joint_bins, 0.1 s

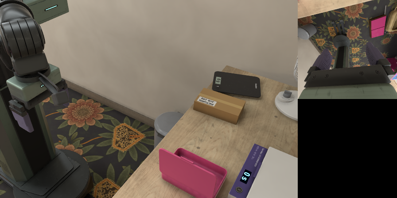R joints 26 90 91 0 -90 -26, 568 -258 1225, 0 0 -100, 0 -100 0, 94. Torso joints 937. Base. Camera 1037 -533 1656, -43 65 -63, 83 56 1

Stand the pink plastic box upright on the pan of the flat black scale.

128 128 128 128 128 128 255 128 147 128 128
